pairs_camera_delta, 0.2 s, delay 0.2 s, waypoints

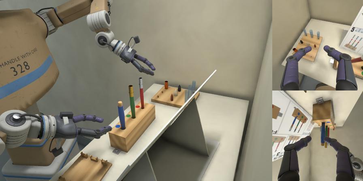R -101 104 617, 77 6 63, -57 -35 74, 36, tips 0 -26 146, 0 26 147. L 66 -87 866, 83 55 13, -18 47 -86, 34, tips 0 26 146, 0 -25 146. Base. Camera 509, -7 -88 -47

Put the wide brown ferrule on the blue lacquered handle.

R: position x=+0 y=+0 z=+0 thumb thumb_x=+0 thumb_y=+0 thumb_z=+0 index index_x=+0 index_y=+0 index_z=+0 | L: position x=+44 y=+11 z=+110 rotation rx=-1.0 ry=-13.1 rz=-8.3 grip=-1 thumb thumb_x=+0 thumb_y=-1 thumb_z=+0 index index_x=+0 index_y=+0 index_z=+0 | base forward=+0 left=+0 turn_left=+0.0
